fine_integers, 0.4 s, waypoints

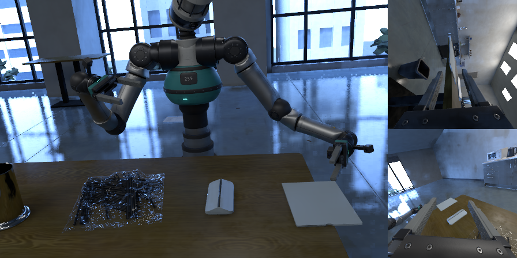R 401 -137 302, 49 86 -10, 80 -49 -35, 80. L 369 467 13, 90 -43 -6, 3 -8 100, 48. Camera 1384 190 514, -94 -14 -32, -11 99 -9
40094,-13707,30159,-17322,-6251,-12728,8000,36930,46694,1291,14757,8640,9026,4832

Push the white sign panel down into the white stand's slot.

40100,-13704,30154,-17319,-6252,-12727,8000,38463,45988,-31,13875,9003,8936,4832
